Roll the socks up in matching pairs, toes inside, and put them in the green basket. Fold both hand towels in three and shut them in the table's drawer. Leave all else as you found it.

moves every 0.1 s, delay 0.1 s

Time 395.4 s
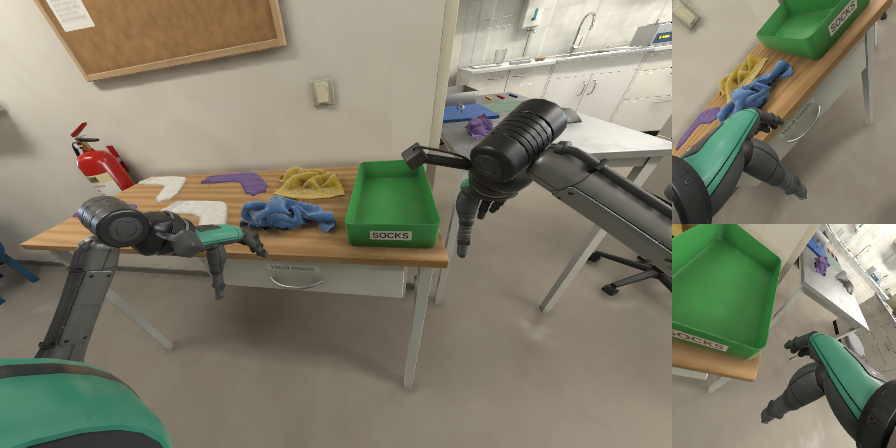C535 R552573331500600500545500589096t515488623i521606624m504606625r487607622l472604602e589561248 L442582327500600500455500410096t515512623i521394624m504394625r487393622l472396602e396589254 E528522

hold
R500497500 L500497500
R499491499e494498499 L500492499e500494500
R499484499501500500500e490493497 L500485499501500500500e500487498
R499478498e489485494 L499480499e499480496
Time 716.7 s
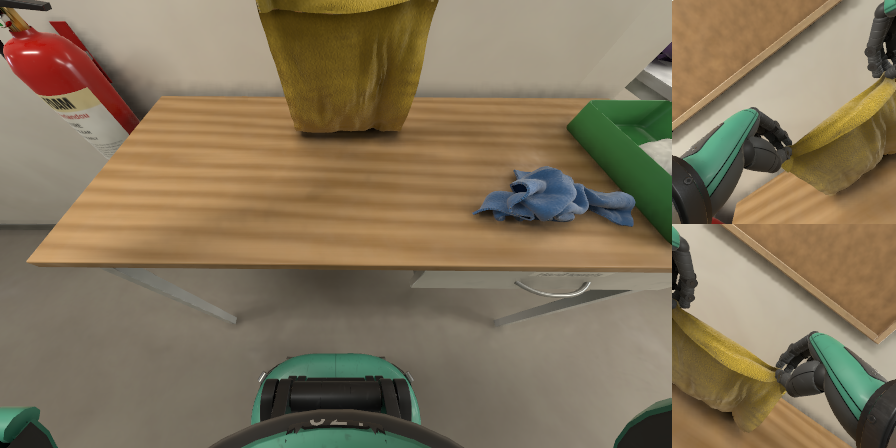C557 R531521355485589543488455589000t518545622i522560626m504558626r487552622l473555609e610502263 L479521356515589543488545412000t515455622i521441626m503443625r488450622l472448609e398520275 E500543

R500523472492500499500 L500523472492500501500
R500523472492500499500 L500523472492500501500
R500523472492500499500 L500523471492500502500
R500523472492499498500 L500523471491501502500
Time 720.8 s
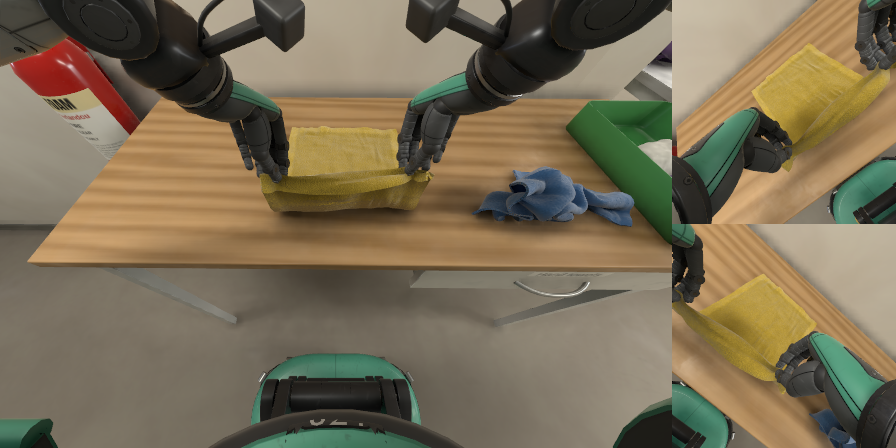C557 R531561311491597476482522596000t518545622i522560625m504557625r487552622l473555609e616509259 L479562310510597476483478404000t515456623i521442626m503444625r488450622l472448609e391528269 E500543

R501516514490500500500 L500516518490500500500
R500516514490501500500 L500516518490500500500
R500516513490501500500 L499516518491500500500
R500516514491500500500e487497514 L500515518492500500500
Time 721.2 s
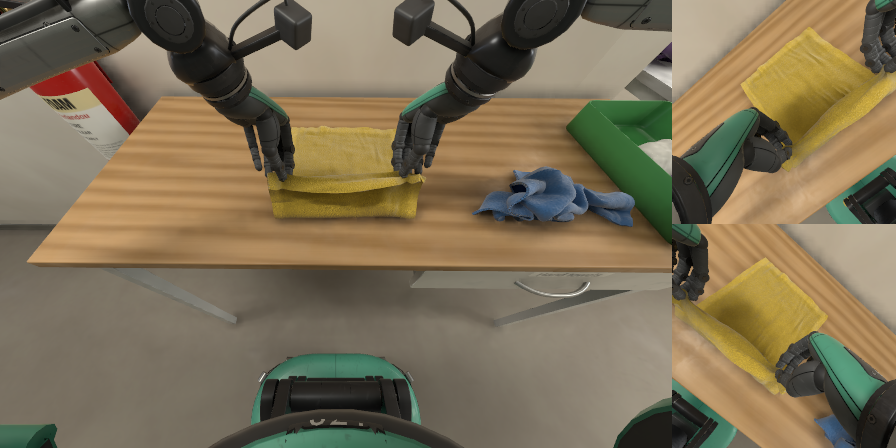C557 R531568316490592461483537591000t518545622i522559625m504557625r487552622l473555609e612510264 L479568317510592461482463409000t515456623i521442626m503444625r488450622l472448609e395531274 E500543

R500516515492500499500 L500516517492500501500
R500515515493501499500 L500516517492499501500
R500517514493501499500 L500517517493499501500
R500517515493500499500 L500516518493500501500
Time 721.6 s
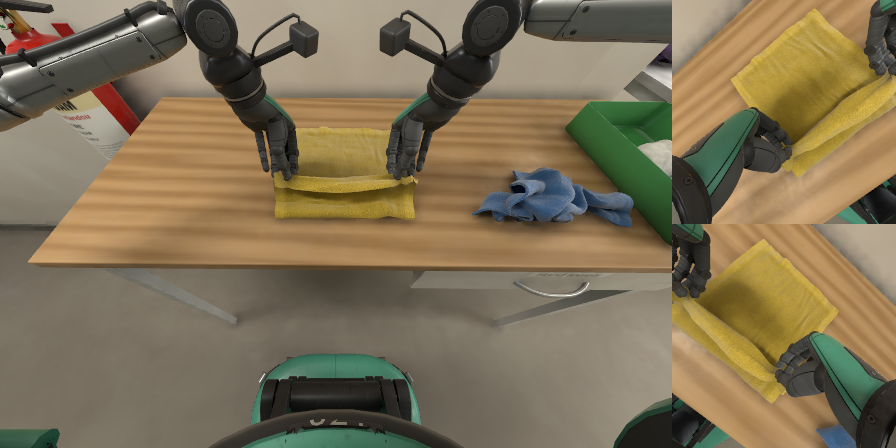C557 R531575322491586450484548586000t518545622i522559625m504556625r487552622l473555609e606510271 L479575325509586450483452414000t515456623i521442626m503444625r488450622l472448609e400534278 E500543

R500515514493500499500 L500515516493500501500
R500513513494500499500 L500513514494499501500
R501510510495500499500 L500510510495499501500
R500508507497500499500 L499507507497500501500
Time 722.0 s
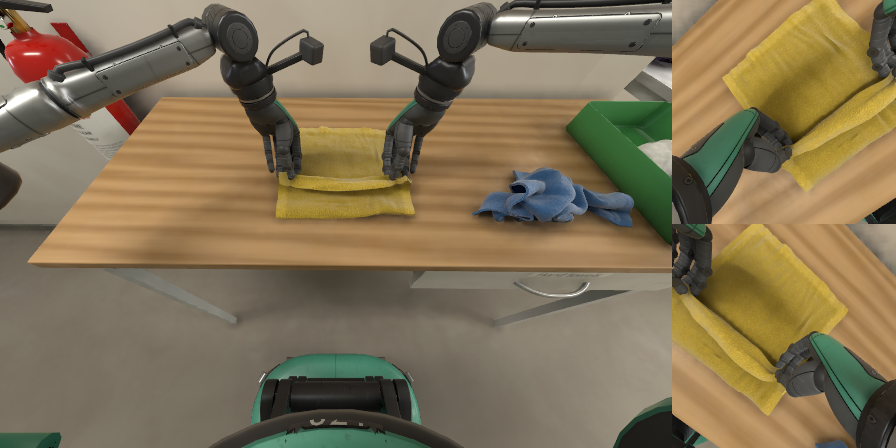C557 R531581328492581441484557581000t518545622i522559625m504556625r487552622l473555609e600513277 L479582331508580441484443419000t515456623i521442626m503444624r488450622l472448609e407537283 E500543

L500504504
R500501500500501500500 L500501501
hold
R501499500500500500500
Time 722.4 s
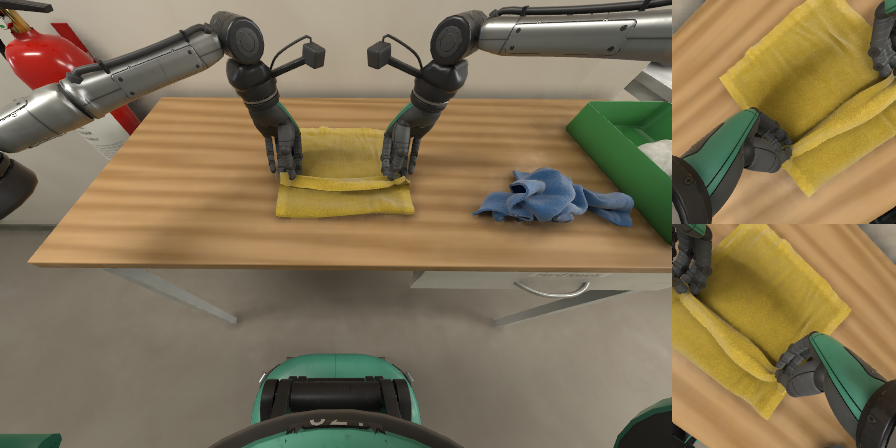C557 R531583329492579440485559580000t518545622i522559625m504556625r487552622l473555609e598514279 L479583332508579440485441421000t515456623i521442626m503444624r488450622l472448609e409537284 E500543

hold
hold
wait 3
L500498500
Le500496501
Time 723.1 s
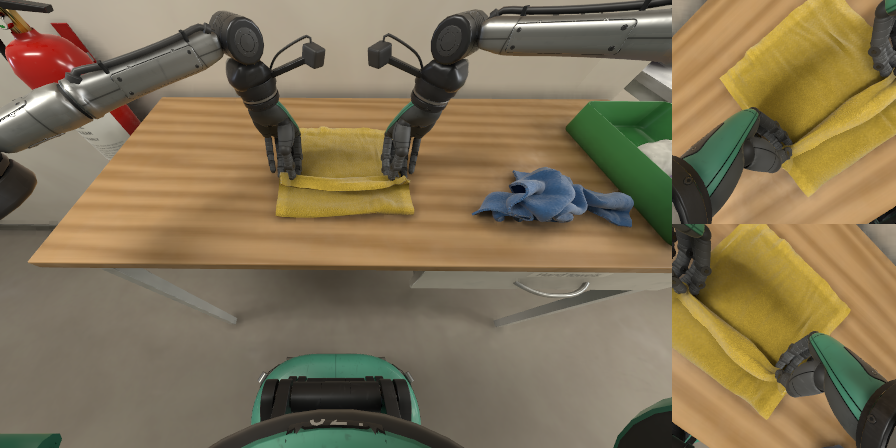C557 R531583329492579440485559579000t518545622i522559625m504556625r487552622l473555609e598514279 L479583332508580440485441420000t515456623i521442626m503444624r488450622l472448609e409537284 E500543

hold
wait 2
Rt500517492i498485495m501495498 Lt503480491i499516494m501507498r500499500
Rt499507497i499490497m500497499r500503500l500502500 Lt501490496i500510496m501504499r500497500l500497500
Rt498494501i500498499m500502500r500507500l500506500 Lt500504500i500502499m501499500r500492500l500494500
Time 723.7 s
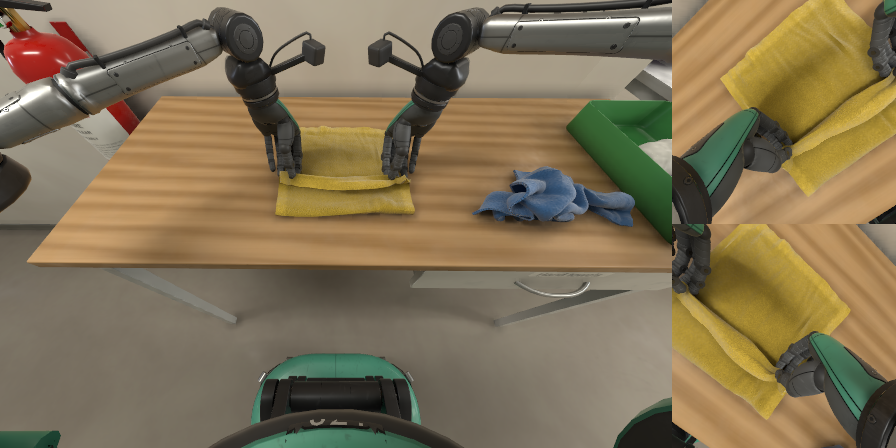C557 R531583329492579440485559580000t517545622i521559625m504556625r487552622l473555609e598514279 L479582332508580440485441420000t515456623i520442626m503444625r488450622l472448609e409536284 E500543

Rt498489503i500500499m500504501r500507500 Lt500509501i500499499m501497500r500492500
Rt498489503l500505500 Lt499509502l500494500
Ri500501501 Lt499507502m500497501
Rt500496500i500503501m500502500r500503500l500503500 Lt500504501i500497501m500497501r500497500l501495500
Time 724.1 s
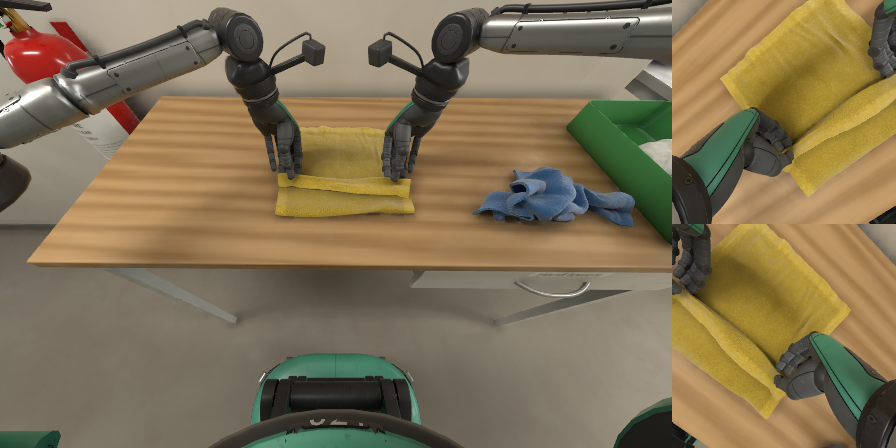C557 R531583329492579440485559579009t515535624i521559625m504559625r487559622l473561609e598514279 L479582332508579440485441421007t515464624i521442625m504442625r488441622l472441609e409536284 E500543

R500499501 L500499501m500498500
Rt500498500i500503500m500503500r500504500l500504500 Lt500503499i500496500m500497499r500496500l500496500
R500499501t500498500m500503500 L500499501m500497500
Rt500497500i500504500m500504500r500503500l500504500 Lt500503500i500496500m500496500r500496500l500497500
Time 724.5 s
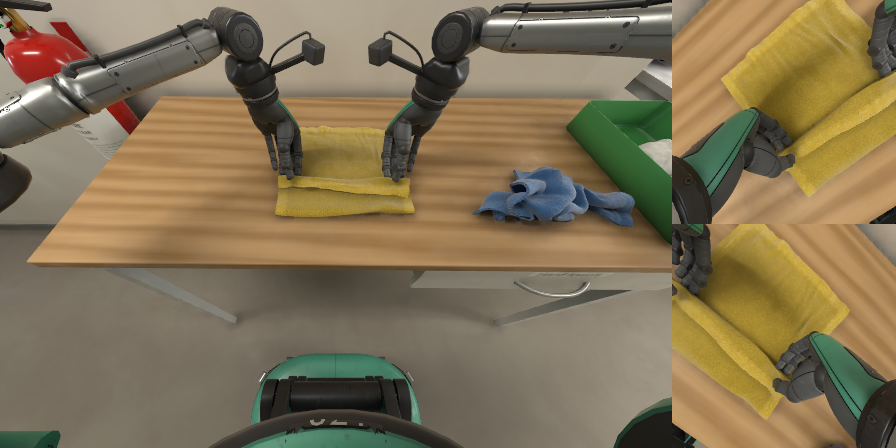C557 R531582329492579440485559580016t515531625i521562626m504562625r487563622l473564609e598514279 L479582333508579440485441421014t515468625i521439626m504439625r488438622l473436609e409536284 E500543

R500499501i500503500 L500499501t500503500l500497500
R500498501t500496500i500504500m500503500r500503500l500503500 L500499501t500504500i500496500m500496500r500496500l500496500
R500498502501500500500m500503500r500503500l500503500 L500498502501500499500
R500497503502500500500t500496500i500503500m500504500r500504500l500504500 L499498503502500499500t500504500i500496500m500496500r500496500l500496500
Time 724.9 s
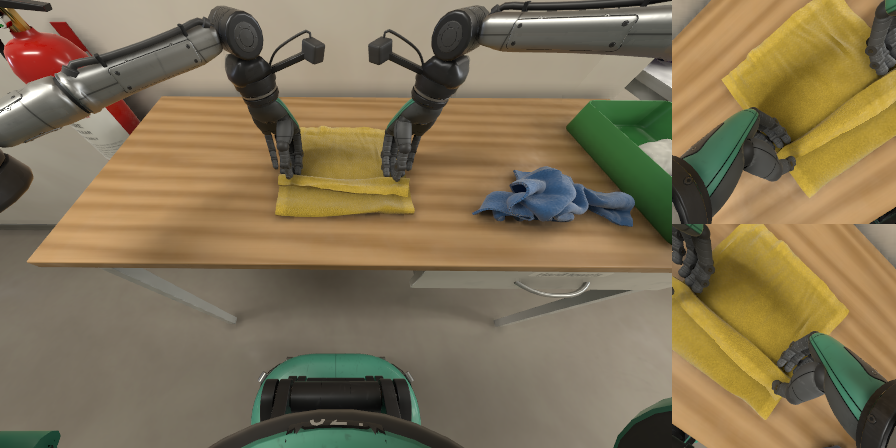C557 R531582330492579440485559579023t515528625i521566626m504566625r487566622l473568609e598514280 L479582333508579440485441421023t515472624i521434625m504435625r488434622l472432609e409536284 E500543

R500497503503500501500t500497500i500503500 L499497504503500499500m500497500
R500496504503500501500t500496500i500504500m500503500r500503500l500503500 L499496504503500500500t500504500i500496500m500496500r500496500l500495500
R501495505503500501500m500503500r500503500l500503500 L499495504503500500500m500497500l500497500
R501493505505500501500t500496500i500503500m500504500r500504500l500504500 L500494504504500499500t501504500i500496500m500496500r500496500l500496500
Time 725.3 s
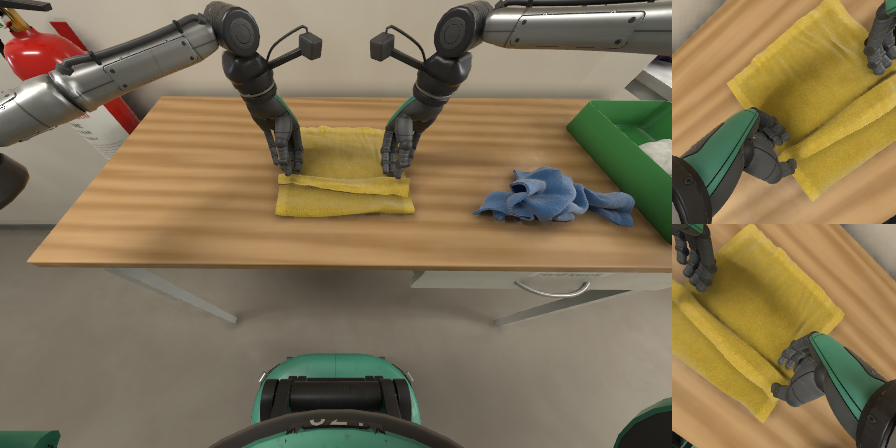C557 R531581331491581443484556581031t515524625i521570626m504570625r487570622l473572609e598514279 L479581335509582443484444418031t514476624i521430625m504430625r488429622l472427609e409536284 E500543

R501491504508500501500 L499491503508500498500
R501485503511500501500t500497500i500503500m500503500r500503499l500503500 L499485502512500498500t500503500i500497500m500497500r500497500l500497500
R502478502514500502500 L498478500514500498500
R502473502515499503500t500498500i500502500m500502500r500502500l500502500 L498474500515500498500t500502500
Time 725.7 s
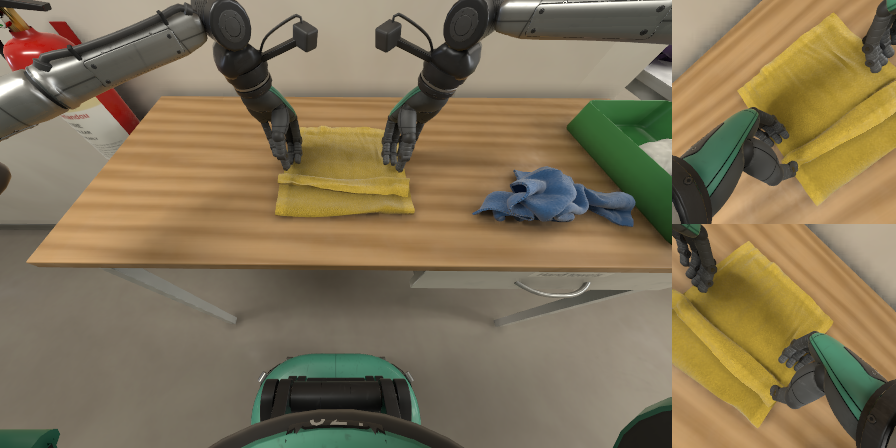C557 R531577334490587452484546587039t515520625i521573626m504574626r487574622l473576609e601511276 L479577337510587452483454413039t515480624i521426625m504426625r488425622l472423609e406534282 E500543

R502472501515499502500 L498472500514501498500i500499500m500499500r500499500
R501474502512500502500t500498500i500501500e512497487 L499474500512501498500t500502500m500499500l500499500
R501479502509500501500 L499480500509500498500e491491493
R501487501505500501500 L499487500505500499500
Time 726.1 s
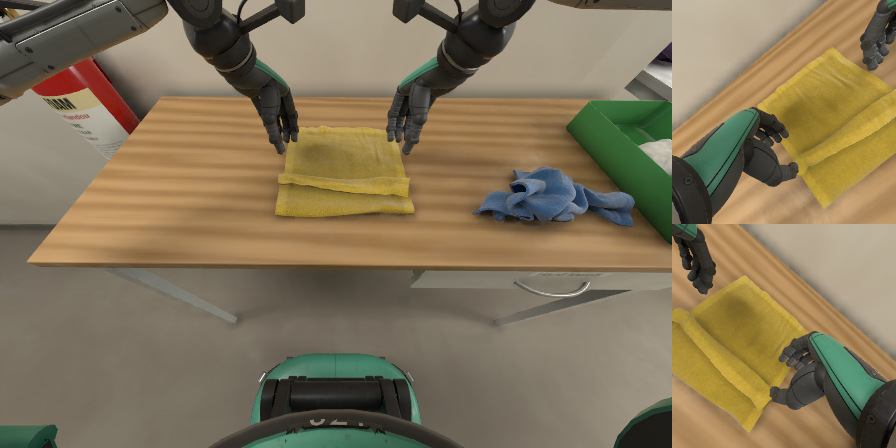C557 R532566336487595472482526595043t514518625i521575626m504576626r487576622l472578609e607508270 L478566338513595472481474405042t515482624i521424625m504424625r488424622l472422609e400531278 E500543

L500494500502500500500
R500499500 L500499500
hold
hold
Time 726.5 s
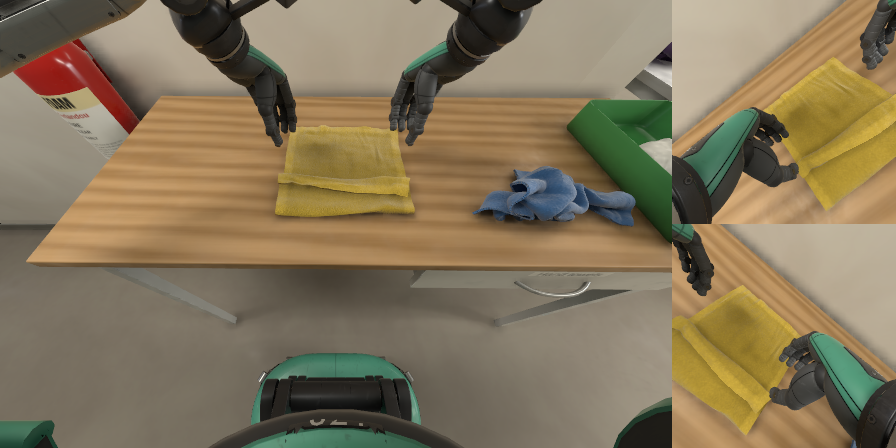C557 R532563336487596476482521596044t514517625i521576626m504576626r487576622l472578609e608508268 L478563338513596476481479404043t515483624i521424625m504424625r488424622l472422609e399529277 E500543

R500497499501500500500e499493498 L500497499
R500490499e495477494 L500490498501500500500e503504499
R500481498e492463492 L500481498e506503498
R500475498501500500500e490457491 L500476498e508496497
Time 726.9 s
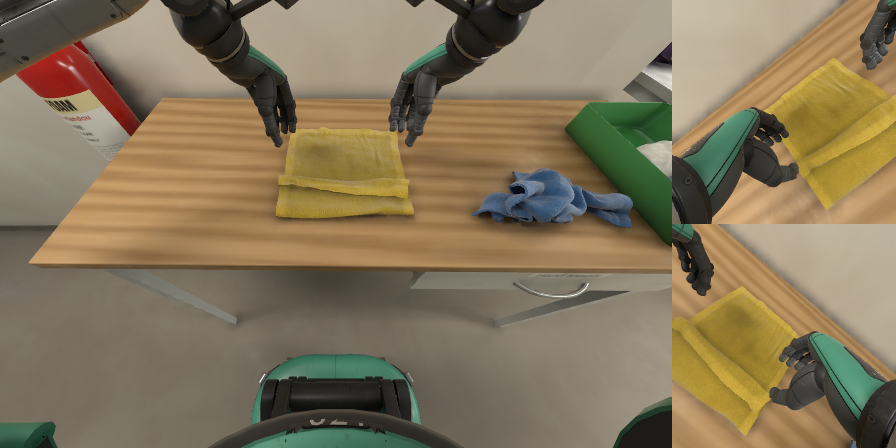C556 R532563337487596477482521596044t514517625i521576626m504576626r487576622l472578609e607505267 L478562339513596477481479404044t515483624i521424625m504424625r488424622l472422609e399531277 E500543

R500470499e489456491 L501471499e509489497
R501473500e490462493 L501474499500500500500e509489497
R501476500e491467494 L500477500e508488496
R500480500e492471496 L500480501e507487496
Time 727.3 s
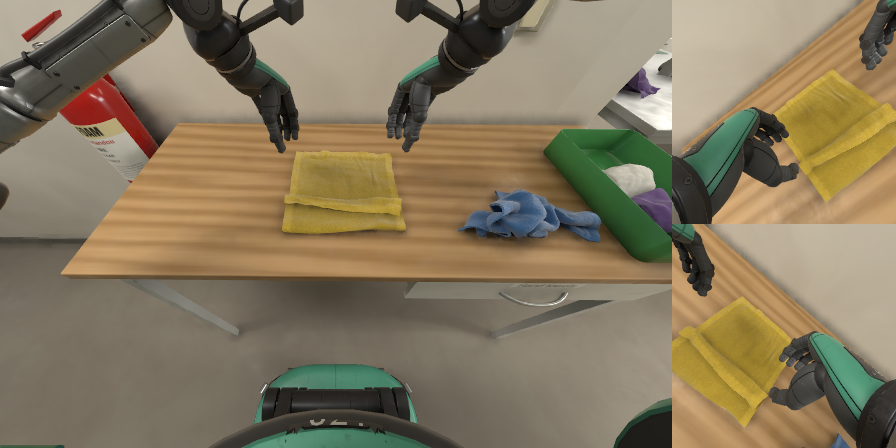C553 R532563342486596477481520596044t514517625i521576626m504576626r487576622l473578609e603499269 L478563344514596477481480404044t515483624i521424625m504424625r488424622l472422609e403540282 E500543

R500481500e493473497 L500481501e507487496
R500481500e493473497 L500480500e508487496
R500480500e492473497 L500479500e508487496
R500482501e492475498 L501483500e509490496
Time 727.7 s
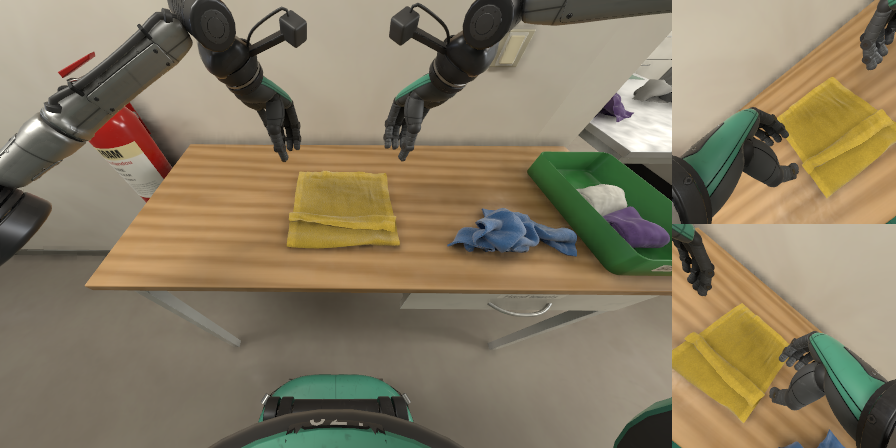C551 R532565347487596477481520596044t514517625i521576626m504576626r487576622l473578609e600499272 L478565349514596477481480404044t515483624i521424625m504424625r488424622l472422609e406546285 E500543

R500489501499500499500e493478500 L501489500e509493496
Re495487501 L500496501e508501497
L500501501499500500500
hold
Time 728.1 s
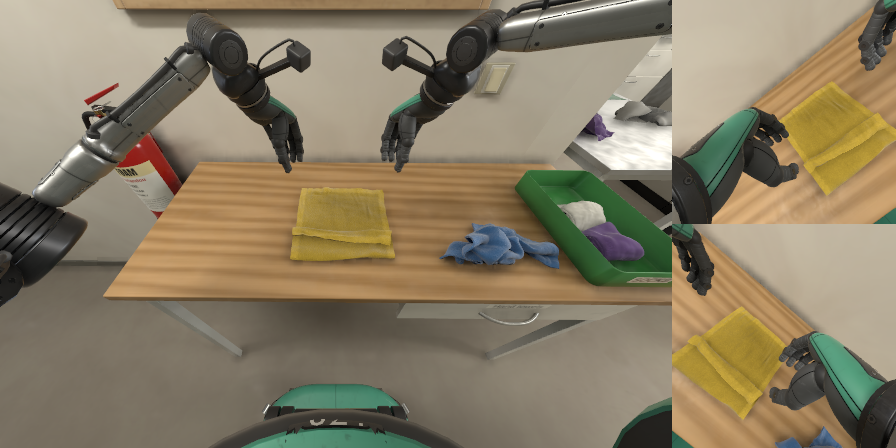C548 R532570351487596476481521596044t514517625i521576626m504576626r487576622l473578609e597499276 L478570353514596477481480404044t515483624i521424625m504424625r488424622l472422609e409553287 E500543

hold
hold
hold
R502499499
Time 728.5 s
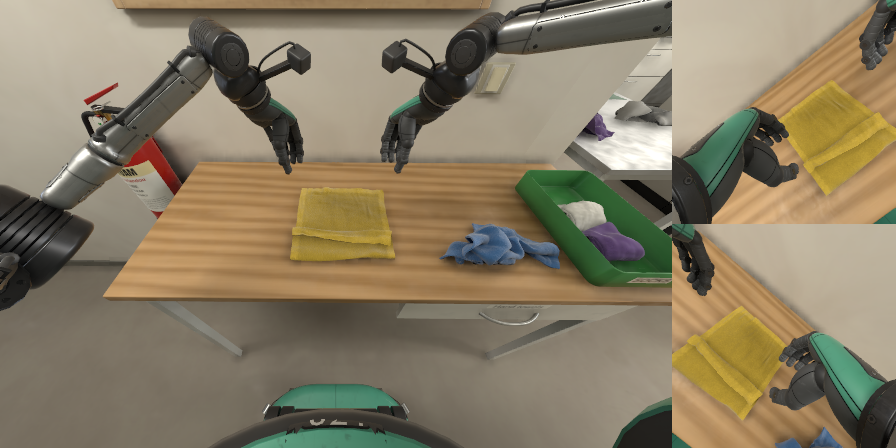C549 R532570351487596476482521596044t514517625i521576626m504576626r487576622l473578609e597499275 L478570353514596476481479404044t515483624i521424625m504424625r488424622l472422609e410553287 E500543

R505501497499502501500
R511503494497503502500
R517505490496505502500
R521507486495507502500
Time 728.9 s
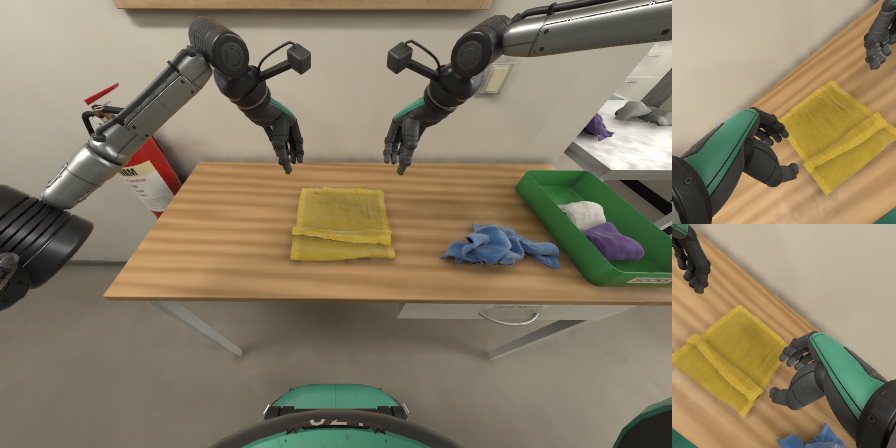C549 R534571349485596475484523596044t514517625i521576626m504576626r487576622l473578609e599500274 L478570353514596476481479404044t515483624i521424625m504424625r488424622l472422609e410553287 E500543

R524509481493508503500
R527512477491509504500
R529514473491510505500e527515478
R532515470491510505500
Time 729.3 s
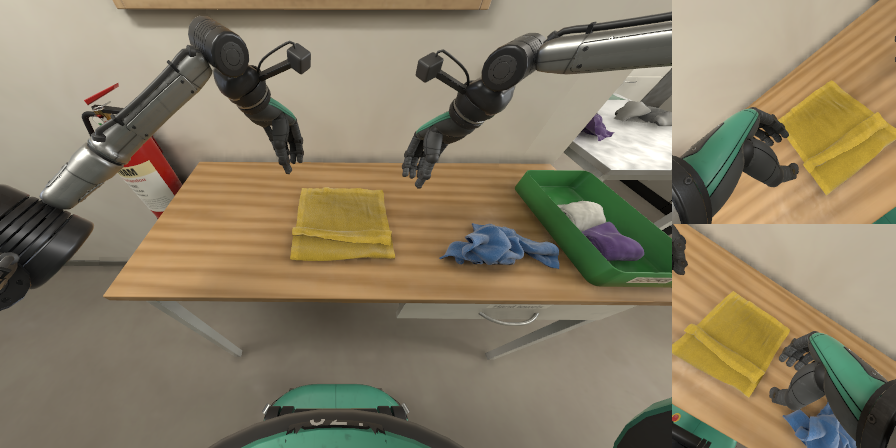C549 R544575341478592468494532595044t514517625i521576626m504576626r487576622l472578609e607502268 L478570353514596476481479404044t515483624i521424625m504424625r488424622l472422609e410553287 E500543

R537514470493510504500
R544510476498508501500
R549508482504505498500e525520460
R548508487508501497500e521522460
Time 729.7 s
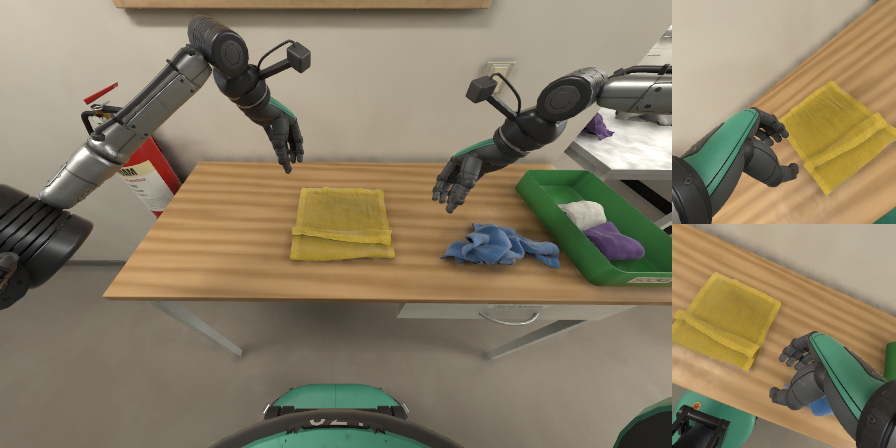C549 R559580329467588464505539592044t514517625i521576626m504576626r487576622l472578609e620511254 L478570353514596476481479404044t515483624i521424625m504424625r488424622l472422609e410553287 E500543

R540510490509498497500e518528463
R529514491509496497500e514535469
R515516493510494498500e510540474
R500516495511492499500
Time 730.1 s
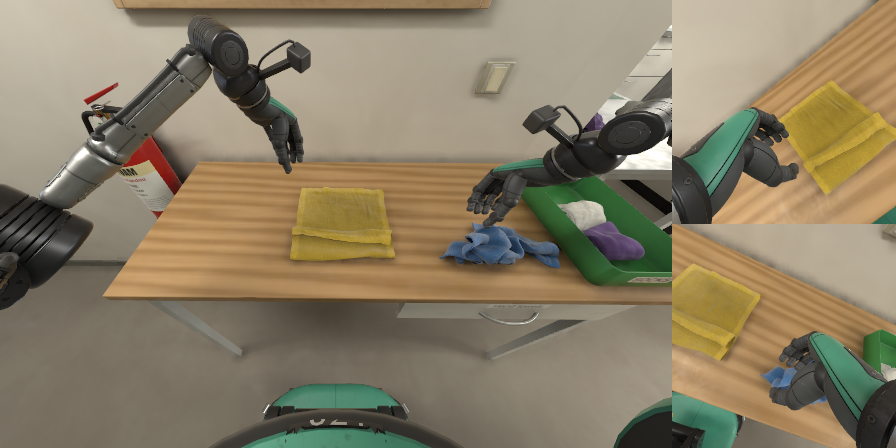C549 R576585325470592476505527596044t514517625i521576626m504576626r487576622l472578609e628523238 L478570353514596476481479404044t515483624i521424625m504424625r488424622l472422609e410553287 E500543

R487514499512489499500e501544489
R478513504512488498500e498542498
R472510510512489497500e493547507
R467507513511492496500e488549514
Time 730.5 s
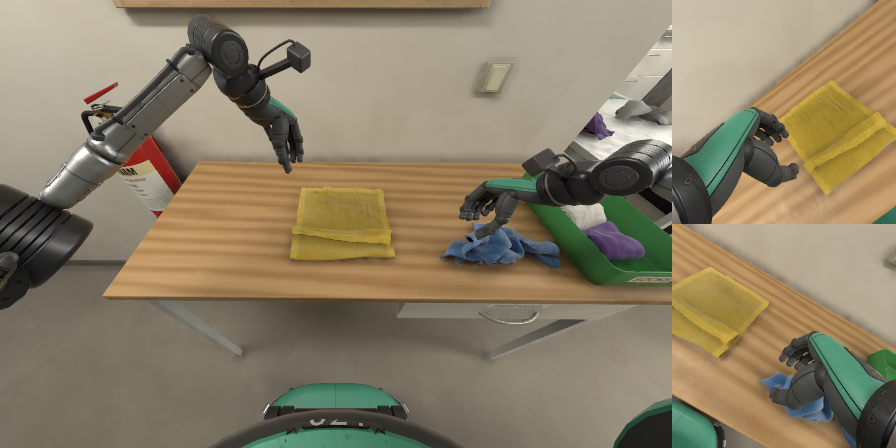C549 R572592325474596488491510599044t514517625i521576626m504576626r487576622l472578609e629543233 L478570353514596476481479404044t515483624i521424625m504424625r488424622l472422609e410553287 E500543

R465506514509496496500e484547520
R462501514509498496500e481542523
R460496514509498497500
R460490514509499497500
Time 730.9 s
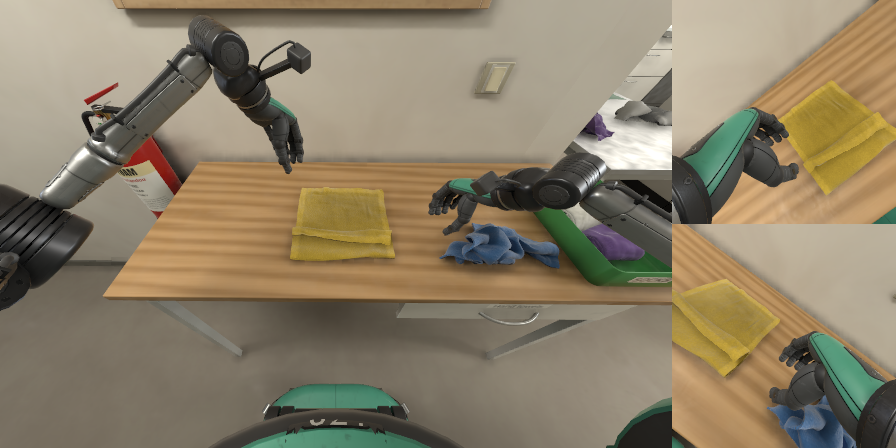C549 R558594332481598500483496598044t514517625i521576626m504576626r487576622l472578609e623563241 L478570353514596476481479404044t515483624i521424625m504424625r488424622l472422609e410553287 E500543

R461487512509499497500
R463484510509499498500
R467483508508500498500
R472484506508500499500
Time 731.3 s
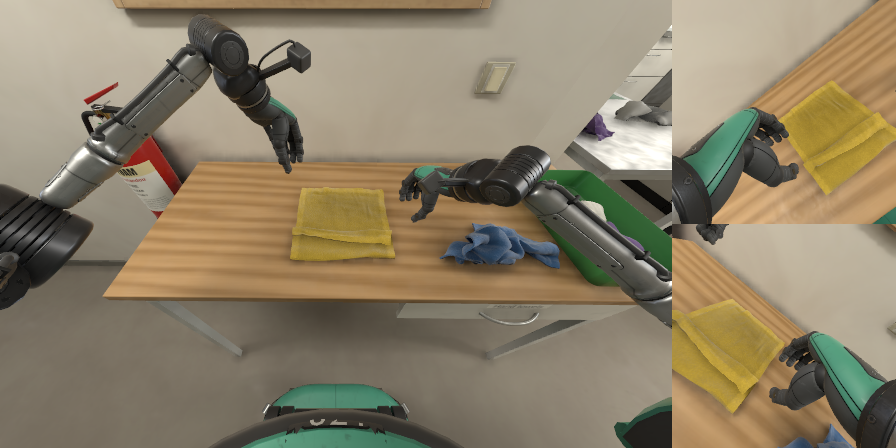C549 R541589338484598513481484597044t514517625i521576626m504576626r487576622l472578609e613574252 L478570353514596476481479404044t515483624i521424625m504424625r488424622l472422609e410553287 E500543

R478486504507499499500
R484489502505499499500
R490493501
hold
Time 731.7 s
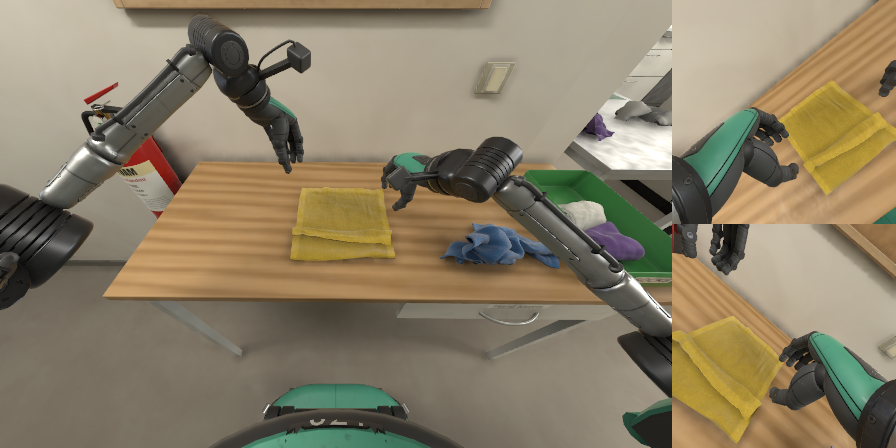C549 R531583340486596523480475595044t514517625i521576626m504576626r487576622l472578609e606577259 L478570353514596476481479404044t515483624i521424625m504424625r488424622l472422609e410553287 E500543

hold
hold
R499502499501500501500 L503506496504501500500
R496505498502499501500i500501500m500501500r500501500l500501500 L507514492507501499500i500499500m500499500r500499500l500499500
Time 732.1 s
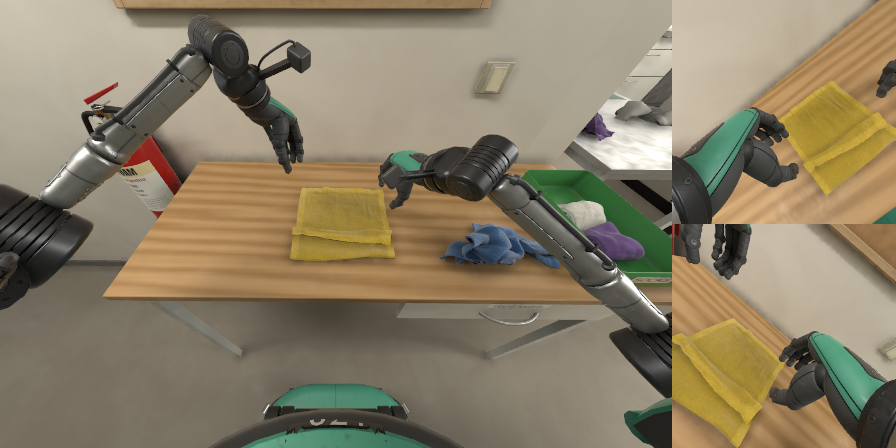C549 R530582340486596523480475595044t514517625i521576626m504576626r487576622l473578609e605577260 L478570353514596476481479404044t515483624i521424625m504424625r488424622l472422609e410553287 E500543

R494509497502499501500 L509523488510501499500
R494513496503499502500 L511528487512502499500
R494516496503498502500 L512531486513502498500
R495518496503498501500t501499500l500501500 L511531486514502498500t500501500i500499500r500499500
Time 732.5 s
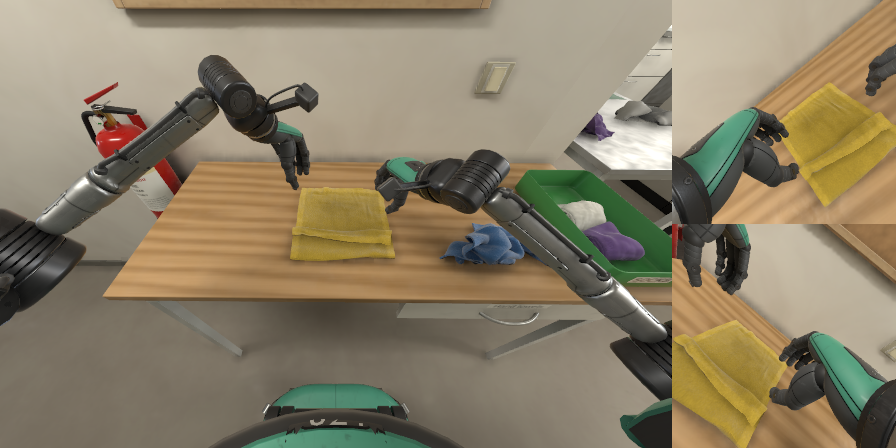C549 R528586339484595526479471593045t514517625i521577626m504577626r487577622l472579610e606579257 L482579349514598490479493402044t515483624i521423625m504423625r487423622l472421609e405559282 E500543

R495520496503498501500 L509531487514502498500
R495522496503498502500i500501500m500501500r500501500 L508531489514502498500m500499500l501499500
R496523496503498502500t500499500 L507531490513502498500
R496524496503499502500e502504486 L506532490513502498500
